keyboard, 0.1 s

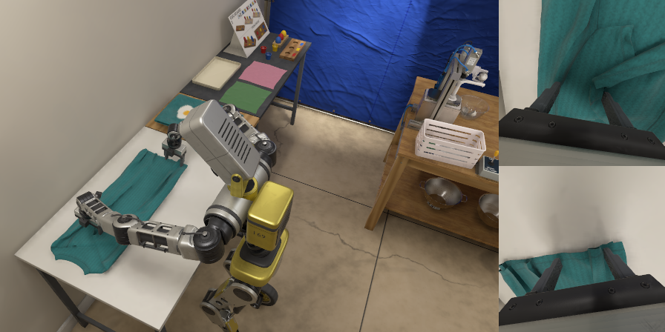R -328 1363 1304, -12 99 5, 90 13 -41, 78. L -617 1352 888, -19 98 9, 89 21 -40, 78. Base. Camera 1385, 3 73 68, 100 -4 0

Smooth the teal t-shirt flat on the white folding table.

R> r2 x1
